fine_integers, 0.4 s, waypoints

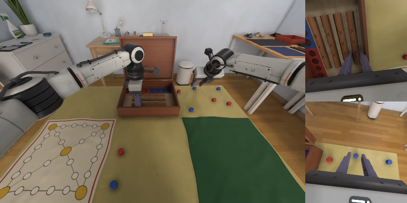R 738 -266 47, 57 1 -82, 1 -100 0, 40. L 558 68 27, -7 0 -100, -100 -2 7, 27. Base. Head 0 42. Camera 154 0 431, 74 0 -67, 0 -100 0
73781,-26576,4732,-29936,-215,-9467,3965,55785,6769,2721,22085,-21682,-726,2666,0,0,0,-8,7313

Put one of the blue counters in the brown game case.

73759,-26569,4714,-29936,-217,-9466,3966,55658,7041,10486,21900,-21789,-625,2666,-18,1,0,-7,7309
